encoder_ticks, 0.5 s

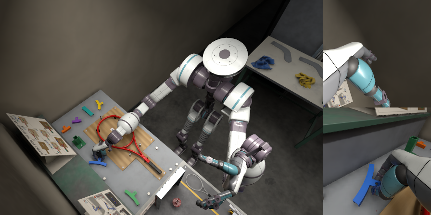R joints 35 25 -16 84 1 -68 80, 822 -365 16, 36 24 -90, 55 -84 0, 7, tips 21 37 153, 24 75 155, 9 54 81. L joints 85 29 0 107 39 -90 118, 714 324 905, 69 -71 16, -71 -63 31, 119, tips 21 14 152, 30 -130 154, 6 -130 154. Torso joints 549. Base. Camera 961 321 1596, -44 -35 -83, -68 73 5
2448,2330,1871,3008,2061,1280,2962,7,21,37,153,24,75,155,9,54,81,3010,2383,2048,3265,2493,1024,3386,119,21,14,152,30,-130,154,6,-130,154,549,0,0,2048

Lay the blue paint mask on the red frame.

2466,2439,1828,2963,2373,1438,2665,0,22,40,152,24,73,154,9,55,83,3008,2383,2047,3265,2492,1024,3386,119,21,13,152,30,-130,154,6,-130,154,550,0,0,2048
